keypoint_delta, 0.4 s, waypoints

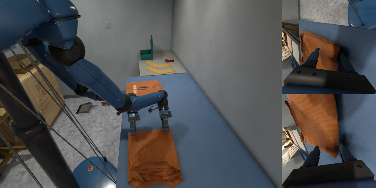R 117 709 672, 3 74 -68, -3 68 74, 62. L -89 708 651, 3 74 -68, -3 68 74, 62. Base. Camera 1528, -3 54 84, 100 6 0

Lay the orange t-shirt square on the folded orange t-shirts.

R500500497500500500500500500 L500500498 B500500500
